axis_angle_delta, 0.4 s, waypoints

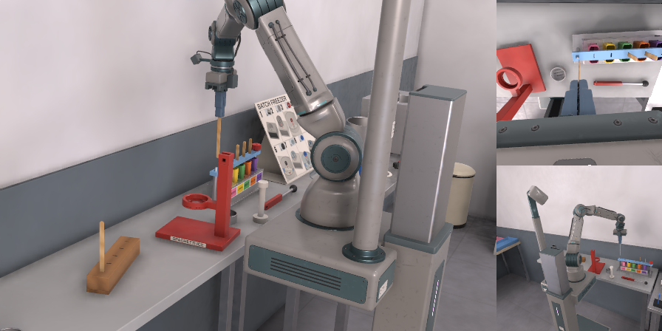R 504 -206 289, -1 0 -100, 10 -100 0, 1. Base. Camera -437 1356 701, 45 -84 -30, -87 -49 7

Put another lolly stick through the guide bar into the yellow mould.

position: 0.9 -8.3 -1.7; rotation: 0.08 0.02 -1.00 1.9; gripper: 0.0
